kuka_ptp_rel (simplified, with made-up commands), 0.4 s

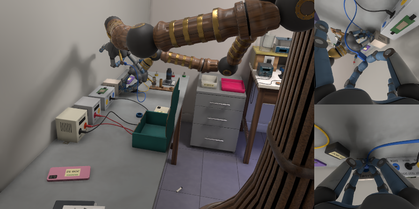R joints 80 32 -77 92 36 -63 -46, 745 -484 842, 58 6 -81, 56 70 45, 9, tips 0 -8 178, 9 1 179, 1 21 179, -18 -3 177. L joints -3 72 -81 63 85 -52 -51, 736 -361 1046, 6 -64 -77, 37 73 -58, 2, tips 0 13 164, 133 0 167, 0 -9 160, -133 0 168. Torso joints 442. Base. Camera 329 1040 1465, 13 -90 -42, -98 -17 5

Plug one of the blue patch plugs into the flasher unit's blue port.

R: PTP_REL {A1 0.54, A2 -0.17, A3 -0.14, A4 0.23, A5 0.08, A6 -0.09, A7 -0.35}
R: GRIP(0.0)
R: SET_thumb({thumb_x 0.0, thumb_y -3.1, thumb_z 2.8})
R: SET_index({index_x 4.7, index_y 0.3, index_z 4.0})
R: SET_middle({middle_x -0.3, middle_y 4.8, middle_z 2.8})
R: SET_ring({ring_x -5.2, ring_y 0.0, ring_z 3.7})
L: PTP_REL {A1 0.04, A2 0.02, A3 -0.04, A4 0.13, A5 -0.07, A6 0.01, A7 0.12}
L: GRIP(0.0)
SET_base({forward 0.2, left 0.0, turn_left 0.05})
